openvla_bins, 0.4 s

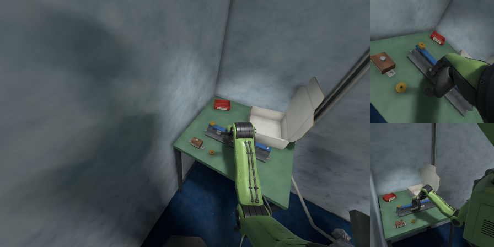R 219 96 723, -4 72 70, 26 -67 70, 42, tips 15 18 124, 21 76 125, 4 75 125, -13 76 122. Base. Head 1 45. Camera 676, 0 -70 -71

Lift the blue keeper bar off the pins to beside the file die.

192 120 135 128 162 151 111 128 128 128 128 128 128 128 128 128 128 128 128 128 128 128 128 128
